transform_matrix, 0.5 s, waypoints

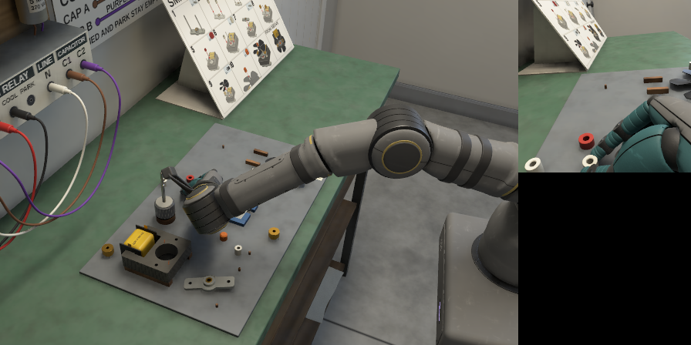R 668 -28 880, 71 -32 -63, -41 -91 0, 3, tips 13 28 105, 13 49 106, 5 37 62. Base. Camera 339 749 1608, 18 -75 -63, -96 -26 3
matrix: 0.574 -0.412 0.707 0.668 -0.261 -0.911 -0.319 -0.028 0.776 -0.002 -0.631 0.880; gripper: 0.003; thumb: 0.013 0.028 0.105; index: 0.013 0.049 0.106; middle: 0.005 0.037 0.062
base: 0.000 0.000 0.000

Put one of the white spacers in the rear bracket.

matrix: 0.574 -0.412 0.707 0.666 -0.261 -0.911 -0.319 -0.027 0.776 -0.002 -0.631 0.892; gripper: 0.000; thumb: 0.013 0.038 0.103; index: 0.014 0.040 0.104; middle: 0.005 0.037 0.057
